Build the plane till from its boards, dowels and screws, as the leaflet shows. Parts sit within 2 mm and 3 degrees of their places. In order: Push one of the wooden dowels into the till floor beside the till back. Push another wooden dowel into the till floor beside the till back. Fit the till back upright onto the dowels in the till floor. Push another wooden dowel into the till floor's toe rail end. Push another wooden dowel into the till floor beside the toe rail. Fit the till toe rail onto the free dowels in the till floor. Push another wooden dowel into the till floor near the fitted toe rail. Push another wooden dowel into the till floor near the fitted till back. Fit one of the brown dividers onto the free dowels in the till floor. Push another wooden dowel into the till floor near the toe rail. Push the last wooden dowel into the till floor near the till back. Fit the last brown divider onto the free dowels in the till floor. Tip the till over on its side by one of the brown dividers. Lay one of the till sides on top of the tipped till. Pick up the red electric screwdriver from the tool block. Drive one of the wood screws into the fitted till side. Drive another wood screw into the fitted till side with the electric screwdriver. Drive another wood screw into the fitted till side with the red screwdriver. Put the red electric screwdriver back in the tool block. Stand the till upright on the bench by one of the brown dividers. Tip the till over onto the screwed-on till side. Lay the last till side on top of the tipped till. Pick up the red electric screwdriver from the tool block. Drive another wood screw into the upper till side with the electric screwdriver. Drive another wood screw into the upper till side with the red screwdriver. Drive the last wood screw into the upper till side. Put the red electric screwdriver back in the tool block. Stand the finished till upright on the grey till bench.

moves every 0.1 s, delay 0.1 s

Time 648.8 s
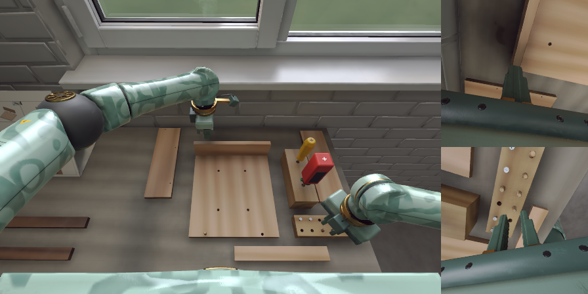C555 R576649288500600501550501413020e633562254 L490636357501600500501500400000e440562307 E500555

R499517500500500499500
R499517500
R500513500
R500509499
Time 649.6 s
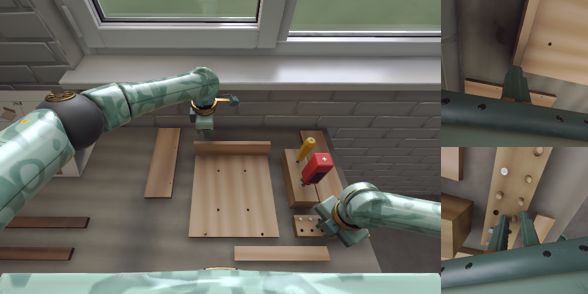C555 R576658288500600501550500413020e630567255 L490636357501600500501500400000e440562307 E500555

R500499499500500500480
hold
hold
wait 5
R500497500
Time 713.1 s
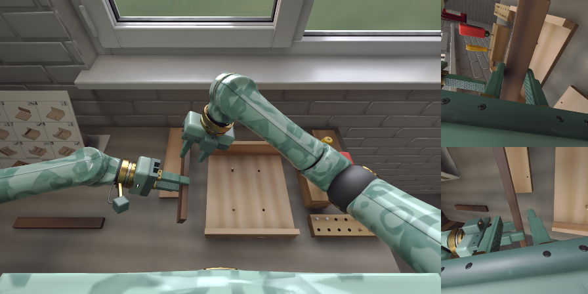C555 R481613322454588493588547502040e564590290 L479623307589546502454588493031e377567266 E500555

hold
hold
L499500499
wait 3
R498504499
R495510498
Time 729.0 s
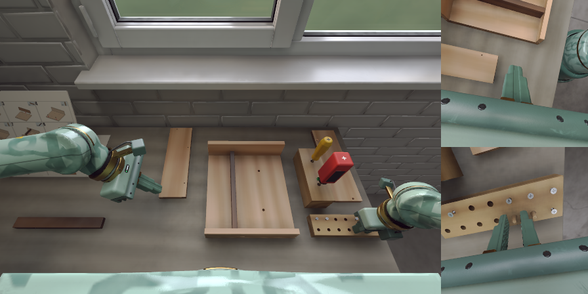C555 R603658288500600501600500499020e637559239 L462622303550587500502499400000e374554269 E500555

hold
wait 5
R500496500
R500491500
R500484500
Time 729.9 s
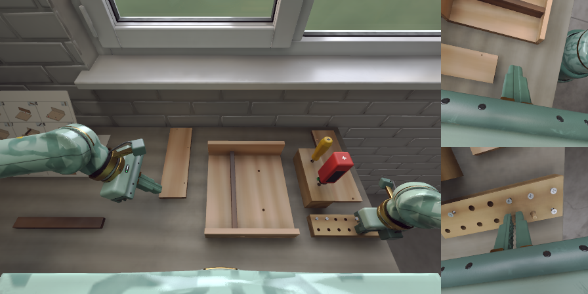C555 R603657288500600501600500499006e637559239 L462622303550587500502499400000e373554269 E500555

R499479500
R494472501
R488467503
R476464506
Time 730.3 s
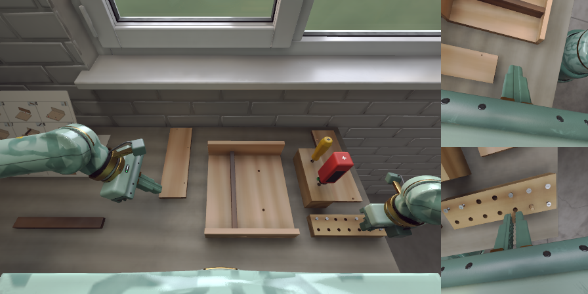C555 R602649288500600501600500499006e638552239 L462622303550587500502499400000e373554269 E500555

R464463508
R455466510499500500500
R449471512
R444479514
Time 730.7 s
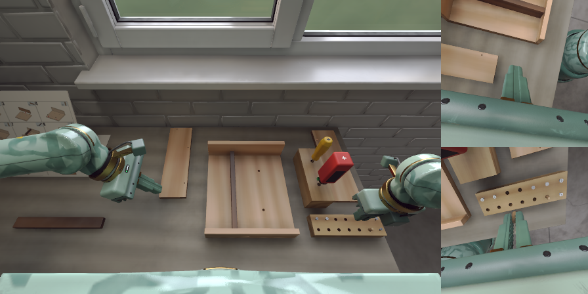C555 R589634291500600501600500499006e638554242 L462622303550587500502499400000e374554269 E500555

R440488515
R438501515
R438512515
R442524513
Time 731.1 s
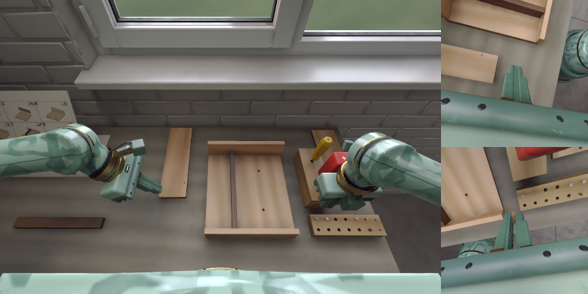C555 R564628297500600500600500499006e625575258 L462622303550587500502499400000e373554269 E500555

R446532512e451540520
R454538510
R462540507
R476532505
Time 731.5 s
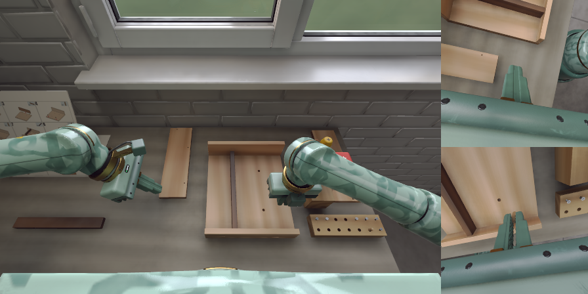C555 R541641302501600499600499500006e605592268 L462622303550587500502499400000e374554269 E500555

R489522502
R498511500
R500504499
hold
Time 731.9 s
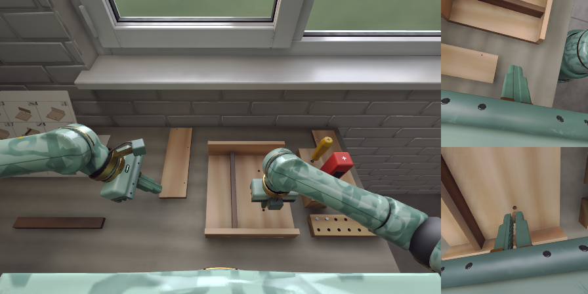C555 R534651303500600500600500500006e598597267 L462622303550587500502499400000e374554269 E500555

hold
R501503500
R501506499
R500509499
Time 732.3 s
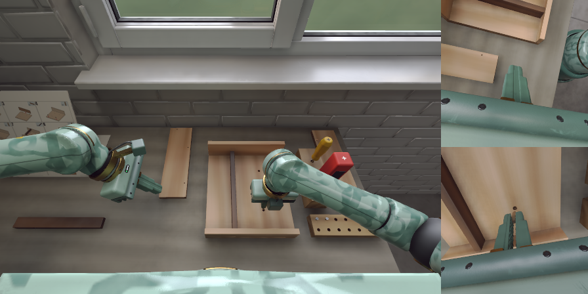C555 R535651304500600500600500499006e598597267 L462622303550587500502499400000e374554269 E500555

R500512499
R500512499501499500500
R500510499
R500509500
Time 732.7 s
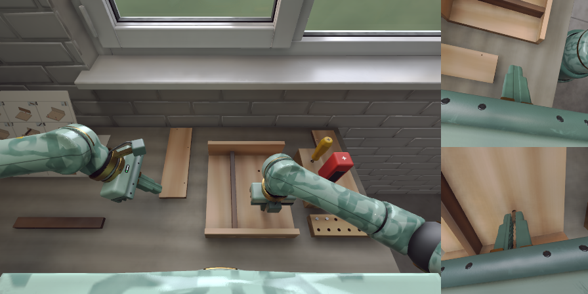C555 R535656303500600500600500500006e597599265 L462622303550587500502499400000e374554268 E500555

R500510500
R500511500
R500512500
R500512500
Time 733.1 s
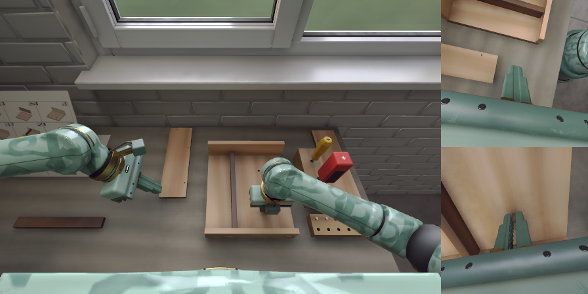C555 R534659304500600501600500500006e596599265 L462622303550587500502500400000e374554269 E500555

R500512500
hold
hold
hold
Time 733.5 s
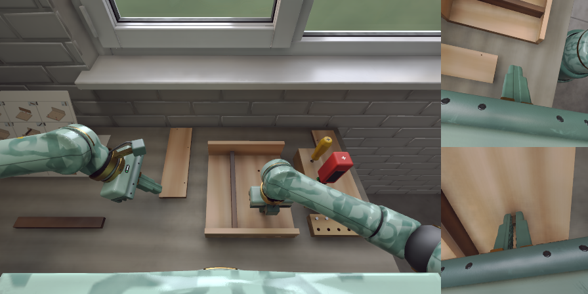C555 R535661304500600501600500500006e596600264 L462622303550587500502500400000e374555269 E500555

R500504499
R500501499499500500514
R500497499
R501491499
R503481499e506496500
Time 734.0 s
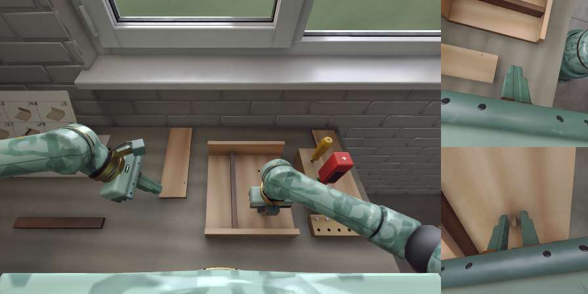C555 R535661303500600500600500500020e596599264 L462622303550587500502499400000e374554268 E500555

R508475499e511493500
R518469496e521487499
R529465494500500500500e531480497
R539464492e539474493
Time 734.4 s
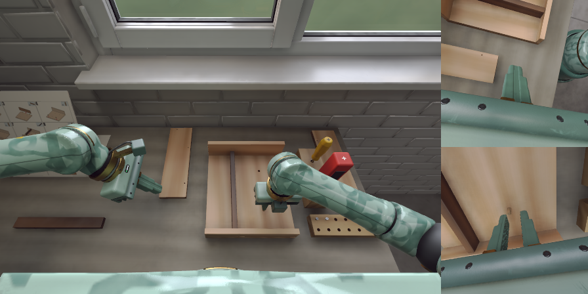C555 R539651303500600500600500500020e601596264 L462622303550587500502499400000e374554269 E500555

R546465491e543468488
R548470490e542465483
R548475489e540463478
R548483489
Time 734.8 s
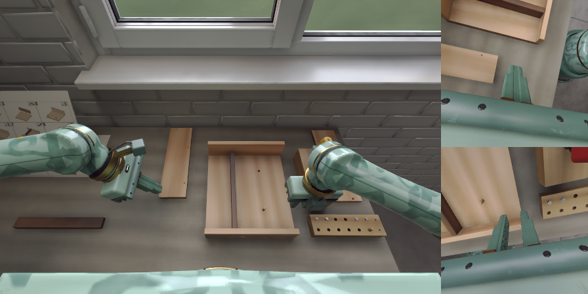C555 R556637299499600501600501500020e618584259 L462622303550587500502499400000e374554269 E500555

R548489490
R550496490
R550504489
R553512488
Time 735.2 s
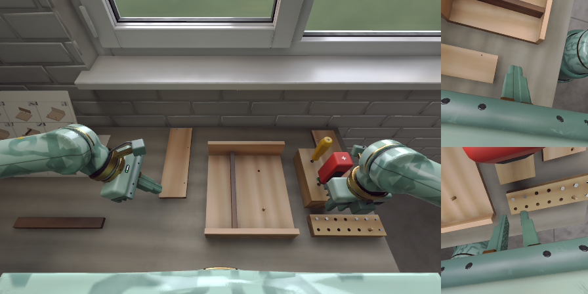C555 R577632295499600501600501500020e632567248 L462622303550587500502499400000e374554269 E500555

R553519489
R553526489
R548530490
R537526492
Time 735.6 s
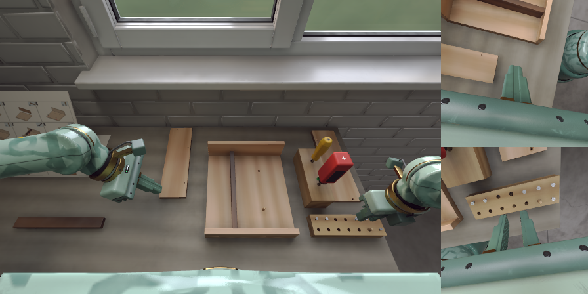C555 R600640291500600500600500500020e639549240 L462622303550587500502499400000e374554269 E500555

R524518495
R512509497
hold
hold
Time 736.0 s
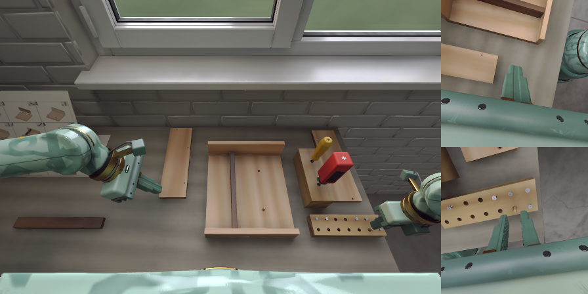C555 R611648288500600501600500500020e639546239 L462622303550587500502499400000e373554269 E500555

R499500500
R499501500
R499504500
R499508500
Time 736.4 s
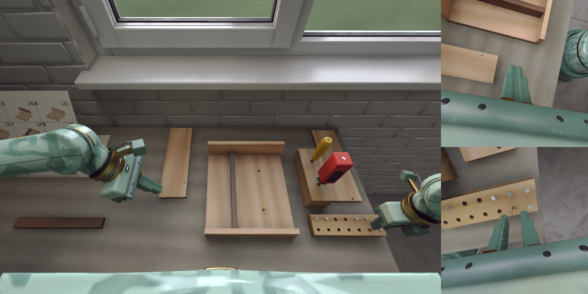C555 R611649288500600501600500500020e639547239 L462622303550587500502499400000e374554269 E500555

R499514499500501500500
R499518499
R500517499
R500513500
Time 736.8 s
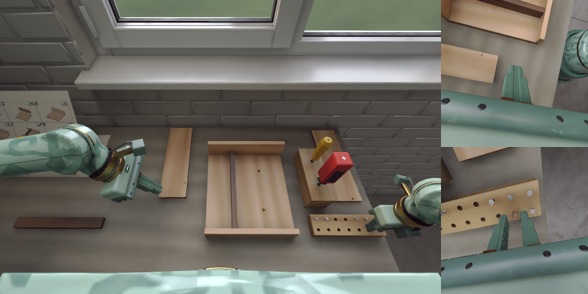C555 R611655288500600500600500499020e638552239 L462622303550587500502499400000e373554269 E500555

R500509500
R500505500
hold
hold
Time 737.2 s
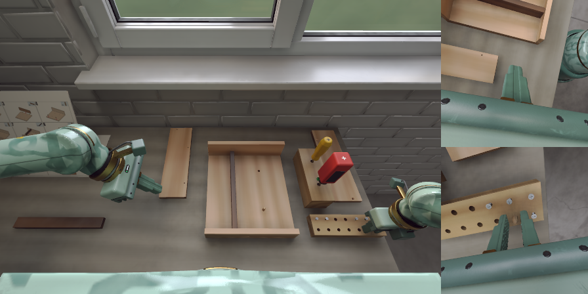C555 R611658288500600500600500499020e637556239 L462622303550587500502499400000e374554269 E500555

R500499500500500500480
hold
R500500500
hold
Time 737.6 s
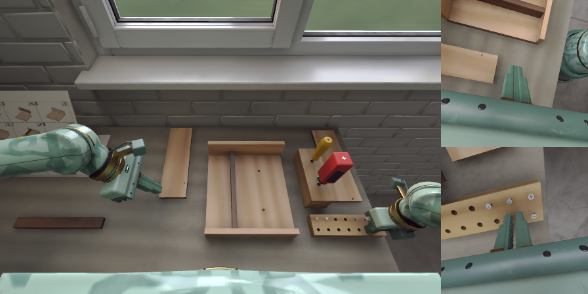C555 R611658288500600500600500500006e637556239 L462622303550587500502499400000e374554269 E500555

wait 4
R500496499
R500492499
R500485500
R499478500
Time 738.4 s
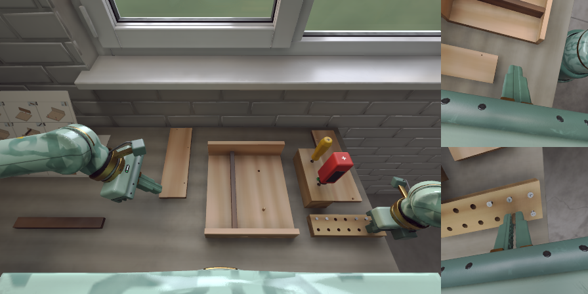C555 R611656288500600500600500499006e638554239 L462622303550587500502499400000e373554269 E500555

R494472500500499500500
R486469501500498500500
R472468503500497500500
R460468504500496500500
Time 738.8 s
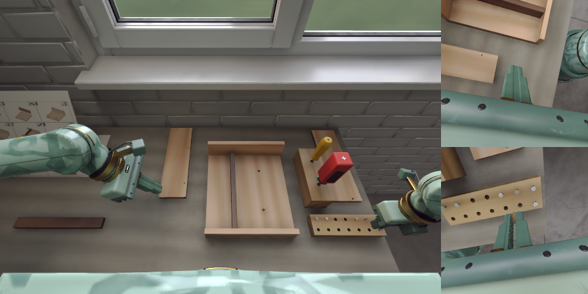C555 R607644288500600501600500501006e639546239 L462622303550587500502499400000e374554269 E500555

R452470507500495500500
R448472510500494501500
R446475515500494501500
R444478519499493500500
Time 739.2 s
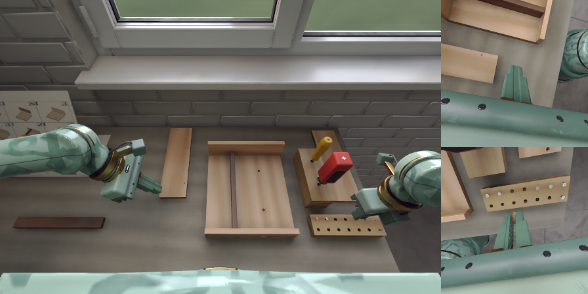C555 R586631292499600501600500509006e638553242 L462622303550587500502499400000e374554269 E500555

R444484524499493500500
R444490529500492500500
R447498534501492500500
R451505537501493500500
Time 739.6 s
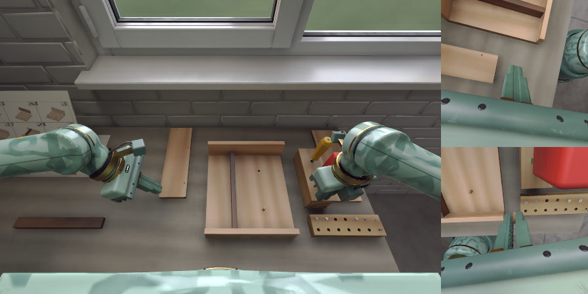C555 R562625302499600500598500519006e625575259 L462622303550587500502499400000e374554269 E500555

R455514541500495500500
R461521544
R467529547
R472534546e452522515
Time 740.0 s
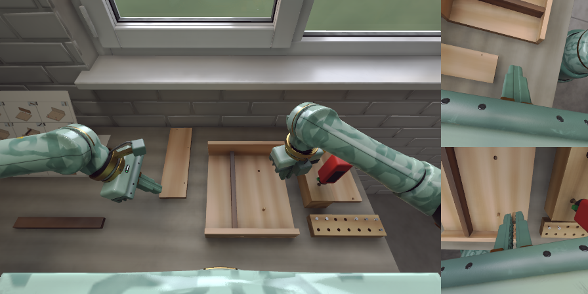C555 R542634322500600499597500525006e600587279 L462622303550587500502499400000e374554269 E500555

R478537542
R484536535
R492530524
R497522513
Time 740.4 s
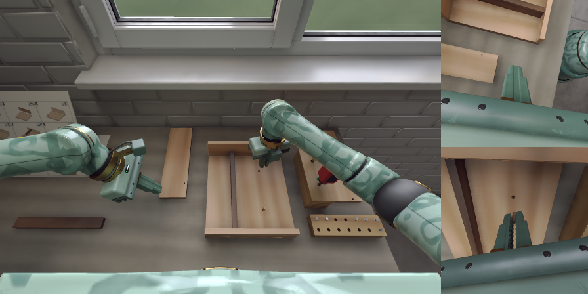C555 R534647337500600499597500525006e584592284 L462622303550587500502499400000e374554268 E500555

R501513504
hold
hold
hold
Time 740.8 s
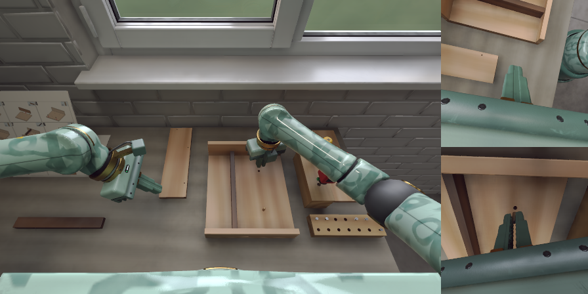C555 R534651338500600500597500525006e582593284 L462622303550587500502499400000e374554269 E500555

hold
hold
hold
R501500500
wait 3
R500502499
R500506499500499500500
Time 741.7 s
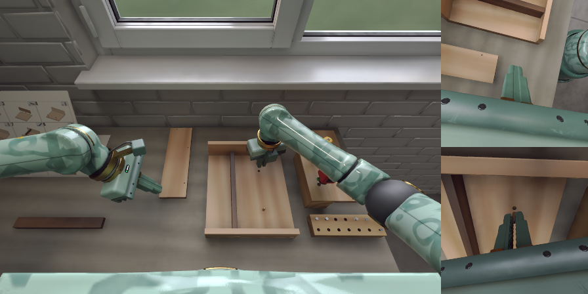C555 R535651338500600500597500525006e583593283 L462622303550587500502499400000e374554269 E500555

R500510499
R499512499
R500512499
R500510500
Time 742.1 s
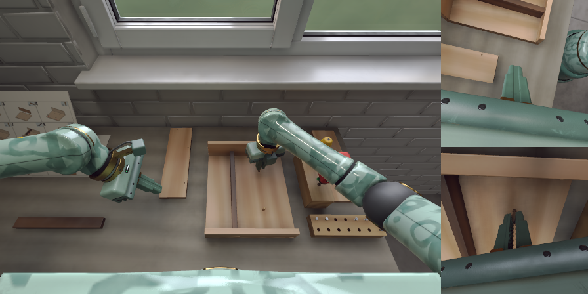C555 R534655338500600500597500526006e582594283 L462622303550587500502499400000e374554269 E500555

R500510500
R500509500
R500510500
R500512500
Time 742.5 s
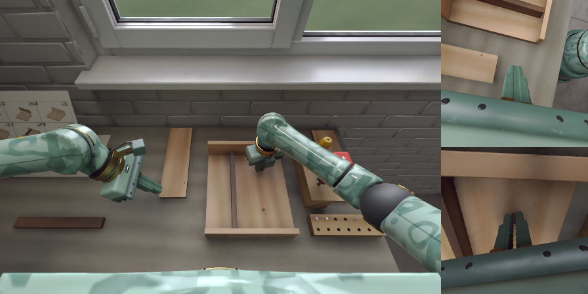C555 R534659339500600500596500526006e581595283 L462622304550587500502500400000e374555269 E500555

R500512500500500500500
R500512500
hold
hold
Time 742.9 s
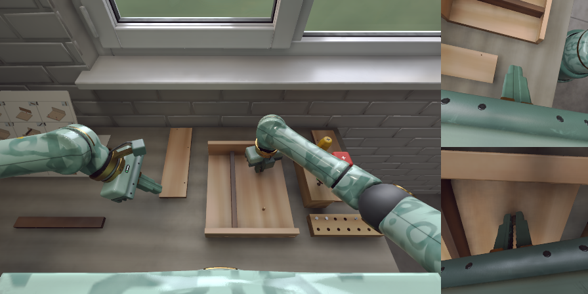C555 R534661339500600500596500526007e580595283 L462622304550587500502500400000e374555269 E500555

hold
R500505499 L489504499499501502540
R500502499 L476510497499501505540
R500499499 L460517496500500508540
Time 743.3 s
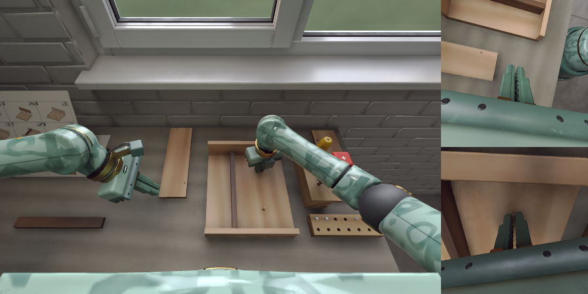C555 R534661339500600501596500526006e580595282 L458623303548588499501499400019e373554268 E500555

R500495499500500500514 L448521494500500511514
R500489499 L441524491500500512500
R500482499 L439525491500500512500
R500484499 L437526491500500513500
